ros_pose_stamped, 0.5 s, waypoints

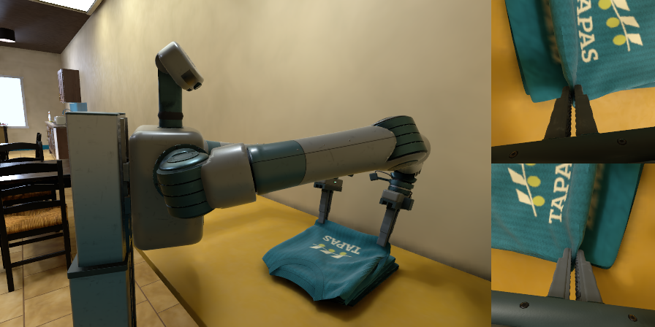R 697 -149 904, -25 -3 -97, 90 36 -24, 8. L 616 57 903, -20 -15 -97, -90 -35 24, 7. Base. Camera 6 -746 1293, 33 93 -18, 94 -33 3
right_pose: {position: {x: 0.6972, y: -0.1486, z: 0.9039}, orientation: {x: -0.558, y: -0.820, z: 0.082, w: 0.098}}
right_gripper: {position: 0.0076}
left_pose: {position: {x: 0.6156, y: 0.0567, z: 0.9032}, orientation: {x: 0.821, y: -0.556, z: -0.040, w: 0.121}}
left_gripper: {position: 0.0069}
base: {forward: 0.0000, left: 0.0000, turn_left: 0.000}

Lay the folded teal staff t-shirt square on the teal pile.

right_pose: {position: {x: 0.7229, y: -0.1385, z: 0.8781}, orientation: {x: -0.559, y: -0.820, z: 0.080, w: 0.095}}
right_gripper: {position: 0.0070}
left_pose: {position: {x: 0.6417, y: 0.0672, z: 0.8776}, orientation: {x: 0.821, y: -0.557, z: -0.038, w: 0.119}}
left_gripper: {position: 0.0064}
base: {forward: -0.0001, left: 0.0001, turn_left: 0.000}
